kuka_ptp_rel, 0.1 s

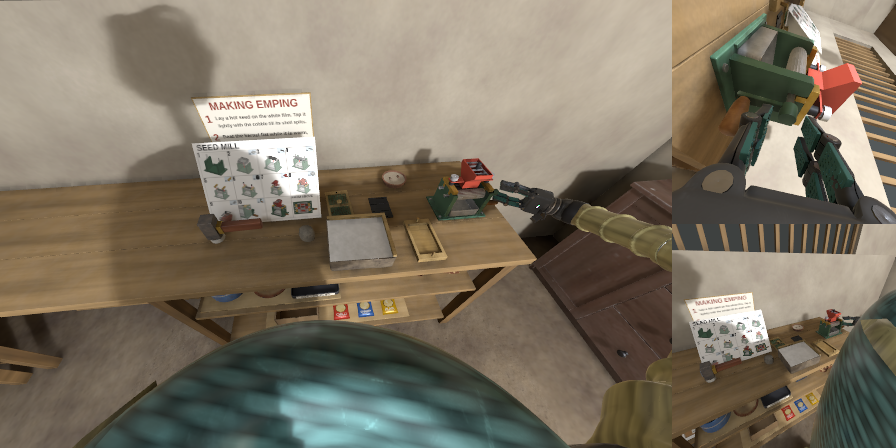R joints 84 58 60 55 25 -79 -30, 862 -521 95, 35 94 0, 1 0 100, 40. Torso joints 631. Camera 127 10 675, 63 10 -77, 15 -99 0

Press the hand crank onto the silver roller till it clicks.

PTP_REL {A1 0.04, A2 0.37, A3 -0.15, A4 -0.44, A5 -0.10, A6 -0.77, A7 0.15}
